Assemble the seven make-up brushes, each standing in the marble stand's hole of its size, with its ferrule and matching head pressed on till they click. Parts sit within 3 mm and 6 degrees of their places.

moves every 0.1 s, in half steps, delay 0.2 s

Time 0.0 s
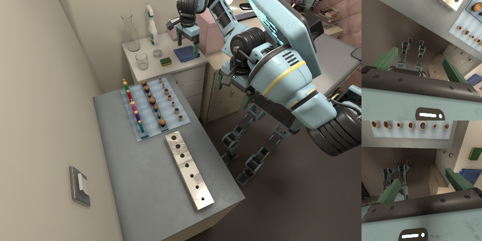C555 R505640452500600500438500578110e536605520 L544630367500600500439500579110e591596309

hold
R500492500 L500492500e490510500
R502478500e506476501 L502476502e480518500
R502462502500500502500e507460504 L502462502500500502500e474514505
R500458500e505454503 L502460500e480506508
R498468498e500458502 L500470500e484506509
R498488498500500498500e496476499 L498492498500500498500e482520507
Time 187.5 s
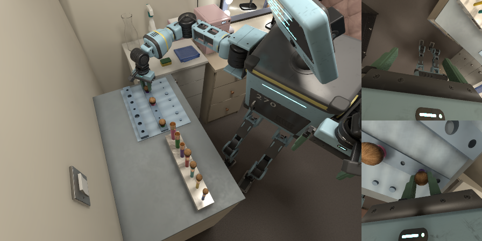C555 R448696441501600500408501540028e506628491 L590622301500600500428500569110e655592268

hold
R500482500
R502462496
R513446475
R523440452
R533438433
R540440420
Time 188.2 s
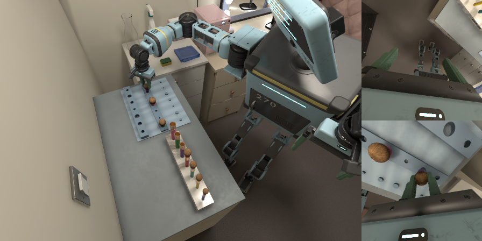C555 R449689439501600500408501540027e506628491 L590622301500600500428500569110e655592268

R543444414
R543444410
R543444410
R545446410
R545450410
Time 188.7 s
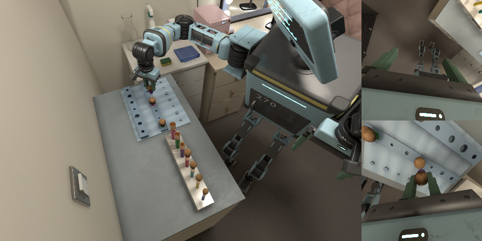C555 R460672418500600500408500540027e499627484 L590622301500600500428500569110e655592268

R545452410e458486434
R546460406e459480426
R548466402e462480418
R548476402e466484414
R548480400e471484409
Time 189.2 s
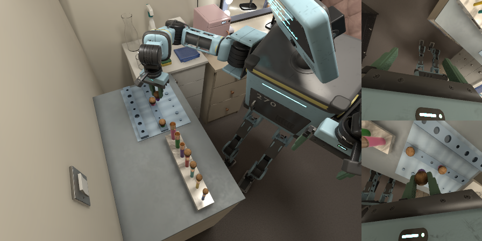C555 R472659393500600500408500540027e488624466 L590622301500600500428500569110e655592268

R550490400e477482407
R550496400
R550500398
R550504398
R548508400
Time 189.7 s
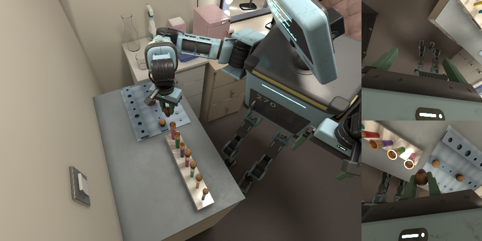C555 R486654366500600501408500540027e481620441 L590622301500600500428500569110e655592268

R545514408
R535516429
R525514452e509498455
R512510477
R503504494
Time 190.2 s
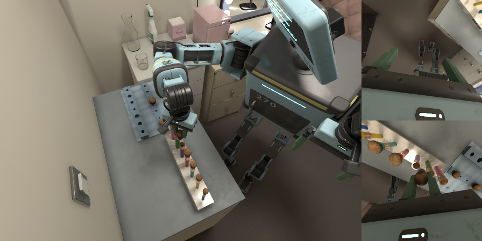C555 R499657341500600501408500540027e481619415 L590622301500600500428500569110e655592268

hold
hold
R498504500
R498512502
R498518502
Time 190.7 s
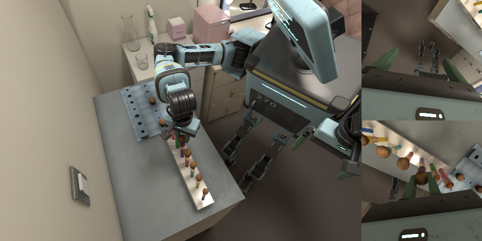C555 R501658338500600500408500540027e482619412 L590622301500600500428500569110e655592268

R498518500
R500518500
R500520500
R500530502
R498538502
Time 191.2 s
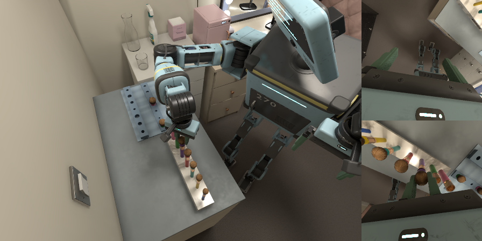C555 R500662338500600500408500540027e482621412 L590622301500600500428500569110e655592268

R498544502
R498550502
R498544504
R498540504
R498528504
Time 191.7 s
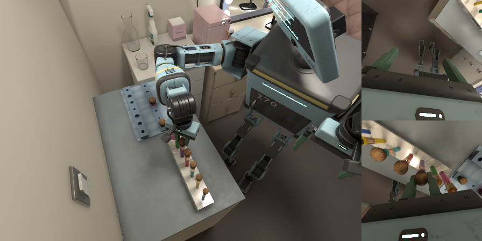C555 R500664338500600498408501540027e481622413 L590622301500600500428500569110e655592268

R498512504
R498500504
R498488504
R500486502
hold
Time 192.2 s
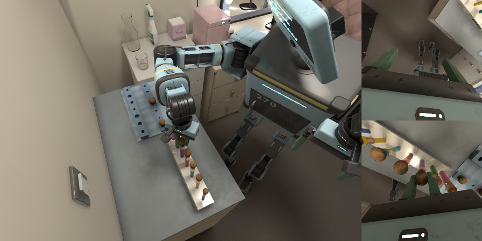C555 R500664338501600499408501540027e481622413 L590622301500600500428500569110e655592268

R500500502
hold
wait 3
R498502502
hold
hold
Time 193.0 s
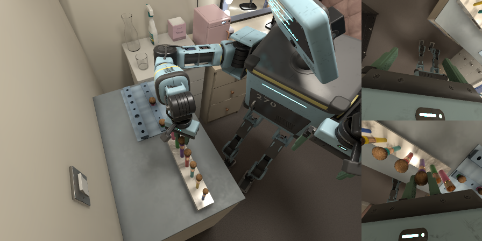C555 R500662338501600499408501539027e482622413 L590622301500600500428500569110e655592268

hold
R500508502e500494500
R500514502502500502519
R500510502
hold
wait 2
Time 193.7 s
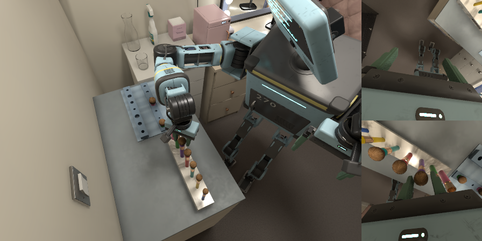C555 R500664338500600500408500540046e481622413 L590622301500600500428500569110e655592268

hold
hold
hold
R500500498
hold
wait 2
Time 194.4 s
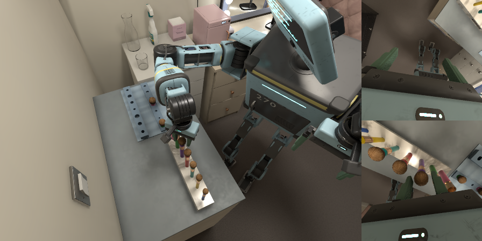C555 R500664338500600500408500540046e482621413 L590622301500600500428500569110e655592268

R500482500
R500460502
R497438506
R492432515
R483442528e501458530
R476466542e497468546
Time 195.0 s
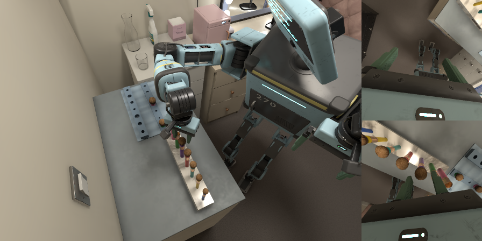C555 R500656339500600500408500540046e482618412 L590622301500600500428500569110e655592268

R466494561e493492566
R456522576500500498500
R451536584
R453548584
R454550578
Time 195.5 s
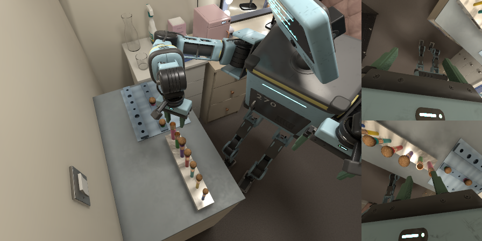C555 R492649352500600500408500540046e481614427 L590621301500600500428500569110e655592268

R456558576
R461570568
R466580559
R473586548
R478586538
